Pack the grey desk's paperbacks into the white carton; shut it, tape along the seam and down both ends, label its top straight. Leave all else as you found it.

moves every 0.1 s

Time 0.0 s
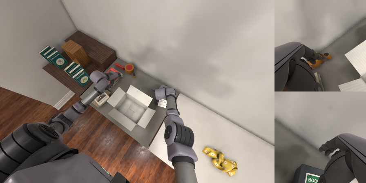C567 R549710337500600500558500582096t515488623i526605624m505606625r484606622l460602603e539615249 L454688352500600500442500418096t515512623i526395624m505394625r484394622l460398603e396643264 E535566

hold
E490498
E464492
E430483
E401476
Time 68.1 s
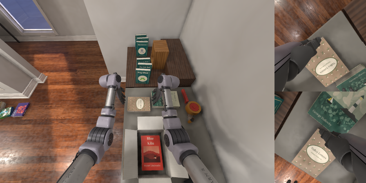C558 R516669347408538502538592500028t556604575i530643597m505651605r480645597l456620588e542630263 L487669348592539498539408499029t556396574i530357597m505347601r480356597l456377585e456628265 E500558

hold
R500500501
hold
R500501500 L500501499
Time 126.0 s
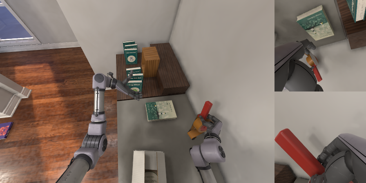C558 R600653297490557582598491518015t516527624i521558626m505557626r488543555l472540551e583647174 L501628343593473523466413536096t515537607i529368604m505367605r481367602l455374581e448635260 E500558

R497496501500499500500 L500499501505501501500t499499501i500503504m500503504r500503503l501503504
R494494503500497500500 L499498503511503501500t500495504i499507507m500507507r501507506l501506508
R491492504501496501500 L499497504516504502500t500493507i499510509m500510509r501510509l502508510
R491491504501495501500 L499497505518504503500t500490509i499511509m500511509r501511509l502509510
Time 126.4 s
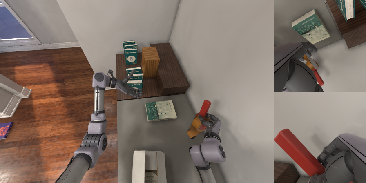C558 R598652298487556582597492521015t516527624i521558626m505557626r488543555l472540551e582648175 L500627344595472516468409526096t515534610i528374611m505373612r482373607l456380588e448634261 E500558

R490490504501495501500 L499497504519504503500t500490507i499511508m500511508r501511509l502510509
R490490504502495500500 L499497503518504503500t500489505i499511508m500511508r501511508l502510508
R489490504502495501500 L498497503518505503500t500490504i499511507m500511507r501511507l502510507
R489491504502495501500 L499497503518505503500i499511506m500511506r501511506l502509506
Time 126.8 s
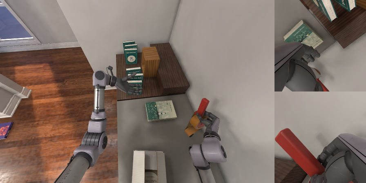C558 R592647300480553582596493529015t516527624i521558626m505556626r488543555l472540551e580649175 L500626345596473501473404500096t515519620i526389622m505389623r483389619l459394600e449632263 E500558

R490489504502495500500 L499498503519505503500i499511505m500511504r501511504l502509506
R490489503502495500500 L499498503518505503500t500497502i499511503m500511502r501511502l502508505
R490489503502495500500t504540482i498475488m500480488 L499498502518506504500t500495503i500504501m500505500r500504500
R490489503502495500500 L499498503518506504500t500493503i500502500m500504500r500503500l500501500
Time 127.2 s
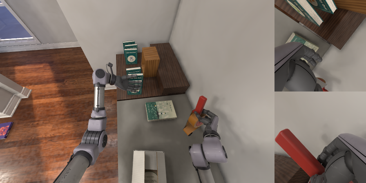C558 R588643301474551582593492535015t516527624i521558626m505556626r488543555l472540551e578650176 L499625345597480487477406476096t515514622i525400626m505400626r484400622l461403606e449631264 E500558

R490489503503495500500 L499499503518506504500t500494502i500501500r500502500l500501500
R491488502503495501500 L498499502517506504500t500494502m500502500r500502500
R491488502503495500500 L498499501517506504500t500494501
R491487502503495500500 L498499502517506504500t500490503i500505501m500502500
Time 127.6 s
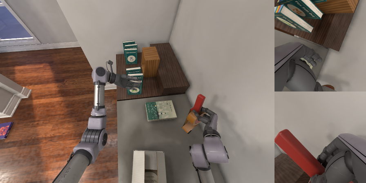C558 R584639303468547582591491541015t515527624i521558626m505557626r488543555l472540551e577650177 L498625346596490475479413455089t516506625i525402626m505402625r485402622l462407607e449629266 E500558

R490488502503495500500 L498500503518506504500t499500500i500501500m500500499
R490488502503495500500 L498500502518507504500t499500500i500499500m500500499
R490488503503495500500 L498500502518507505500t500490501i500504500m500503500
R490490504503495500500 L497500502517507505500t501476502i499511502m500506501
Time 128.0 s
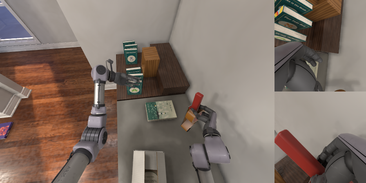C558 R579634304462543582588489547015t515527624i521558626m505557626r488543555l472540551e576651178 L497626346593503465479426437079t515499626i525406626m505404625r485402622l462407607e449628267 E500558

R489495509501494501500 L497501503517507505500t500505499i500498500m500499501
R487503515498492502500 L497501502517507505500t500510498i501495499m500497500
R484511523496490504500 L497500503517507505500t500514497i501493498
R481515528494489505500 L497500503517508505500
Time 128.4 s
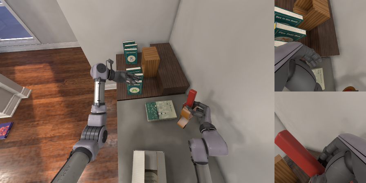C558 R573637311451543575582494557015t515527624i521558626m505557626r488543555l472540551e572653185 L496627347589519458476441423086t515503625i525403626m505402625r485402622l462407607e449626268 E500558

R476515531494487506500 L497501503516508506500t500502499
R472512531495484506500 L496502502516508506500
R468508530496482505500 L496502502516508506500
R466504528497482505500 L496502503516508505500
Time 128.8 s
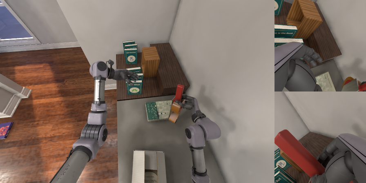C558 R560641323432543559567504574015t515527624i521558626m505557626r488543555l472540551e568656200 L494628348581536454470458414087t515505624i525402625m505402625r485402622l462407607e450624270 E500558

R463498526499481505500 L496501504516508505500
R463493523501481505500 L496501503514507505500
R463489520502481505500 L496502502513507506500
R464486517503482504500 L496502503513507506500
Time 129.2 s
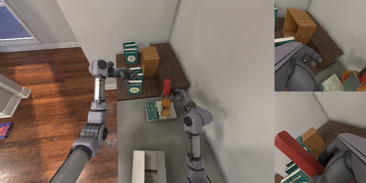C558 R546639330417537542548507587015t515527624i521558626m505557626r488543555l472540551e564655214 L492629349574549455465472411087t515505624i525402625m505402625r485402622l462407607e450623271 E500558

R465482514505482504500 L496501504513507505500
R465479513506482504500 L496501503512507505500
R466477510507482504500 L496501503511507505500
R467475508508483504500 L496501503511507505500
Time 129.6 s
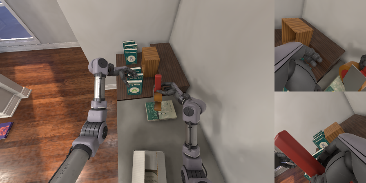C558 R531631335407530523524502597015t515527624i521558626m505557626r488543555l472540551e561653226 L490630350566562457457485411087t515505624i525402625m505402625r485402622l462407607e450622272 E500558

R468473506509483505500 L495501504511507505500
R470471505509483505500 L496502503511506504500
R472470502509484504500t506539483 L496501503510506504500
R473468500510484505500 L496501503510506505500
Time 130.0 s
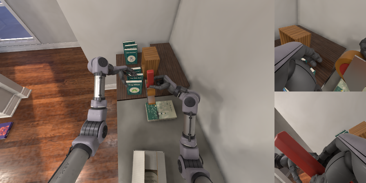C558 R517618336402522501498488599015t515527624i521558626m505556626r488543555l472540551e558649237 L488632352557573463449497414087t515505624i525402625m505402625r485402622l462407607e450621272 E500558

R474468499511485505500 L496500504510507505500
R476468498512486505500 L496501504509506504500
R477466496513486505500 L496501504509506504500
R479466494512486506500 L495501504509506505500
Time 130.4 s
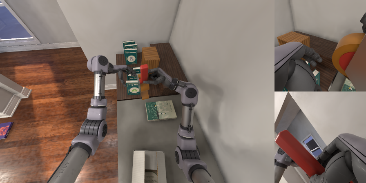C558 R507605334403516484480471593015t516526624i521558626m505556625r488543555l472540551e556645246 L486632353549581469441504419087t515505624i525402625m505402625r485402622l462407607e450619273 E500558

R481465492512487506500 L496500503509506505500
R483466492513488506500 L496500503509506504500
R486468492513489506500 L496500503508506504500
R488472492511490506500t503540482m500483489 L496501503507505504500
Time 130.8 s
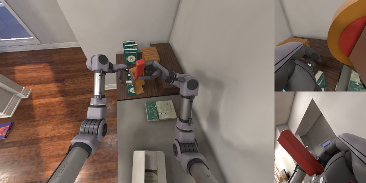C558 R500591330405512470468453582015t518526624i521558626m505555625r488543555l472540551e553639253 L484633355541588475434510425087t515505624i525402625m505402625r485402622l462407607e450618274 E500558

R493481495507493504500 L498500502
R497492498
L500500500500500500500
Rt501540482i498475487m500484490
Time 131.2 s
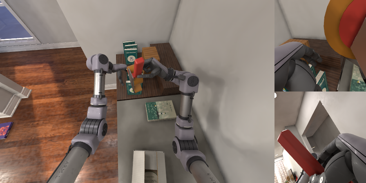C558 R499588329406511466466449579015t518526624i521558626m505554625r488543555l472540551e552637256 L484633355540589477433511427087t515505624i525402625m505402625r485402622l462407607e451618274 E500558

B499500500
B495502496
B488504490
B478506483
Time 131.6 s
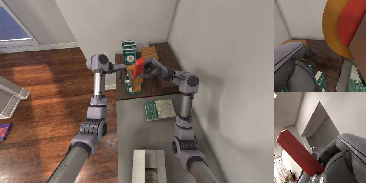C558 R499588329406511467466449579015t517526624i521557625m505555625r488543555l472540551e552638256 L484633355540589477433511427087t515505624i525402625m505402625r485402622l462407607e451618274 E500558

B468509476
B460512470
B453515464
B447517459
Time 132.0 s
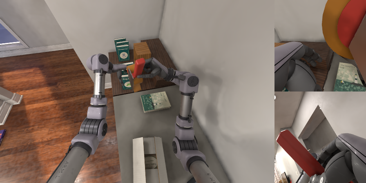C558 R499588329406511467466449579015t517526624i521557625m505555625r488543555l472540551e552638259 L484633355540589476433511427087t515505624i525402625m505402625r485402622l462407607e450618276 E500558

B441519454
Rt501541483m500484491 B436521450
B432522447
B430524446
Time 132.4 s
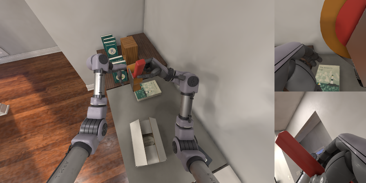C558 R499588329406511467466449579015t516525624i521557625m505555625r488543555l472540551e552637256 L484633355540589476433511427087t515505624i525402625m505402625r485402622l462407607e451618274 E500558

B429524445
R499499500501500501500 B431523446
B432522447
B434522448
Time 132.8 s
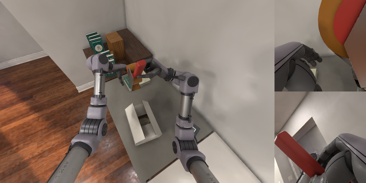C558 R499588329406511467466449579015t515525625i521556625m505554625r488543555l472540551e552638260 L484633355540589476433511427087t515505624i525402625m505402625r485402622l462407607e450618277 E500558

B438520452
B444518457
B449516460
B457514466
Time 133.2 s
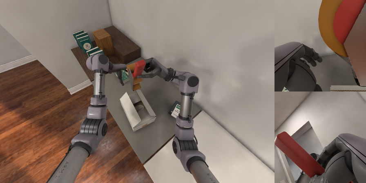C559 R499588329406511467466449579015t515525625i521556625m505554625r488543555l472540551e552637259 L484633355540589476433511427087t515505624i525402625m505402625r485402622l462407607e450618276 E500558

B465511473
B473508479
B482505486
B492502494
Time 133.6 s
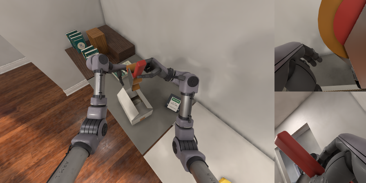C558 R499588329406511467466449579015t515525625i521556625m505554625r488543555l472540551e552637257 L484633355540589476433511427087t515505624i525402625m505402625r485402622l462407607e451618275 E500558

hold
hold
Rt503542482i498477489m500485492
R500500499 L500500500
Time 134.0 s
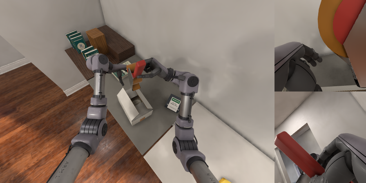C558 R499588329406511467466449579015t515525625i521556625m505555625r488543555l472540551e552638256 L484633355540589476433511427087t515505624i525402625m505402625r485402622l462407607e451618274 E500558

hold
hold
hold
R500501500 L500501500
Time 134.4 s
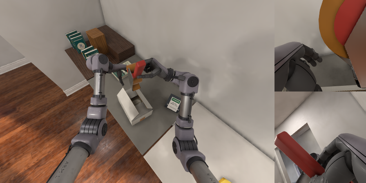C558 R499588329406511467466449579015t515525625i521556625m505555625r488543555l472540551e552638256 L484633355540589476433511427087t515505624i525402625m505402625r485402622l462407607e451618274 E500558

R500506500e500506500 L500506500e500506500
R500514500e500514501 L500514500e500515500
R500522500e500522500 L500523500e500522500
R500526500e500524499 L500528500e500524499
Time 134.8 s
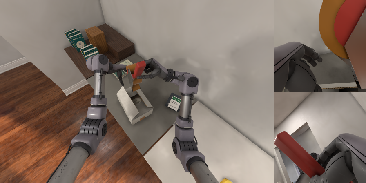C558 R499589329406511467466449579015t515525625i521556625m505555625r488543555l472540551e552637255 L484634355540589476433511427087t515505624i525402625m505402625r485402622l462407607e451617274 E500558

R500525501e500523499 L500527500e500524499
R500522501e500522500 L500523500e500522500
R500520501e500522501 L500521501e500522500
R500521500e500522500 L500522501e500522500
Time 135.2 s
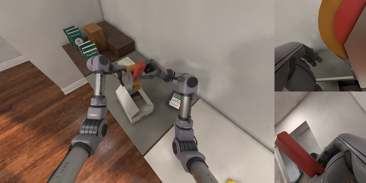C558 R499590329406511467466449579015t515525625i521556625m505555625r488543555l472540551e552637255 L484635355540589476433511427087t515505624i525402625m505402625r485402622l462407607e451618274 E500558

R500520500e500521500 L500520500e500521500
R500516500e500520502 L500516500e500520501
R500508500e500514503 L500509500e500514502
hold
